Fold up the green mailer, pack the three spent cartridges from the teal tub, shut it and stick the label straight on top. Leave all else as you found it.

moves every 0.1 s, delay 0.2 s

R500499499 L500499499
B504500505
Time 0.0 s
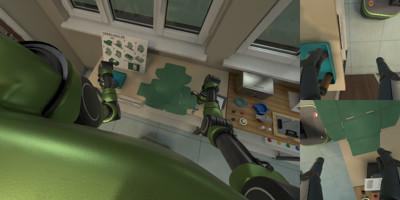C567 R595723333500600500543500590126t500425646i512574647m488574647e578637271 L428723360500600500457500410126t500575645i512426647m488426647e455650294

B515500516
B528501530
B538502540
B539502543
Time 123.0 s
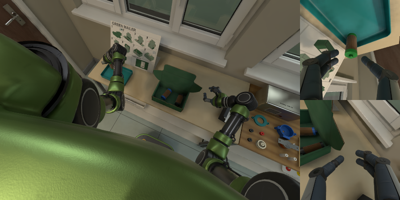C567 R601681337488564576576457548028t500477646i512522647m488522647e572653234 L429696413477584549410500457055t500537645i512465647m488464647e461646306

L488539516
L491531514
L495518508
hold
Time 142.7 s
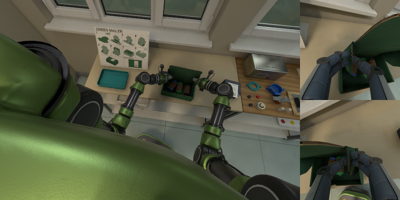C567 R588684360504572569594520473000t500493644i512507645m488508646e569653237 L536685373545559567588480458000t500508644i512492645m488493644e461654265

R493531480527498492500 L495528487520503491500
R495529484523498493500 L496527488521503492500
R496524488518498494500t500522487i500482492m500483492 L496522490518502493500
R497516492512498496500 L498514493
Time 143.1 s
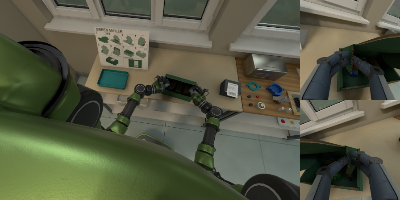C567 R585694350508535593597518485000t500493645i512506644m488508645e562654220 L534695368553535577585481451000t500507644i512493645m488493645e458653257

Li500518492m500517491
L500502498
hold
hold
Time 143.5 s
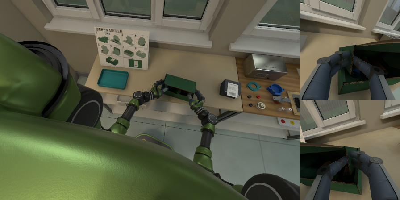C567 R584698348508522597598516488000t500493645i512506644m488508646e562654220 L533699365555523581584484448000t500508644i512493645m488492645e458653257

R498502499499500500500 Lt500483491i500513495m500513494
Lt500494497i500505498m500505498
L500500498t500501500i500499500m500499500
Lt500502500i500498500m500498500
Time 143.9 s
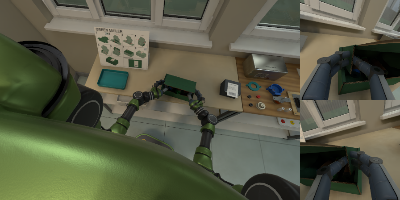C567 R584698348508522597598516488000t500493645i512506644m488508646e562654221 L533699366555522581584484448000t500508644i512493645m488492645e458654257

Ri500483493m500482491 Lt500503500i500497500m500497500
Lt500504500i500497500m500497500
Lt500513501i500487501m500487500
Lt500521501i500476501m500477500
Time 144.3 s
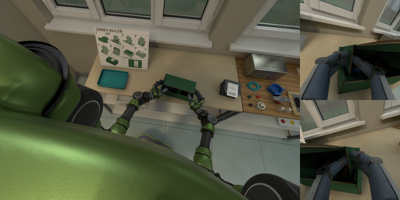C567 R584698348509522597598516488000t500493645i512506644m488508646e562654220 L533699365555523580583484447006t500511644i512489645m488488646e457653257

Lt500526501i500470501m500467499
Lt500527500i500473500m500471499
Li500483500m500484500
Li500492500
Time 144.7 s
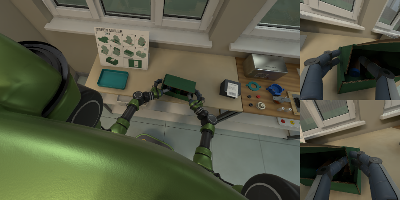C567 R584698348508522597598516488000t500492645i512506644m488508646e562654220 L533699365555523580583484447054t500534646i512464647m488462646e457654257

hold
Rt500523487i500485494
Lt500501500
hold
L498499497
L492496488
L484492476502501500500
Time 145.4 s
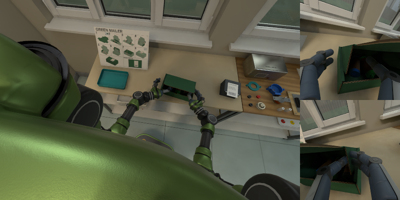C567 R584698348508522597598516488000t500492645i512506645m488508646e562654220 L533699365555523580583484447080t500549645i512452647m488451646e457654257

L480482464508504502500
L480472456516508503500
L486457455530514505500
R499502499 L493444460541520506500
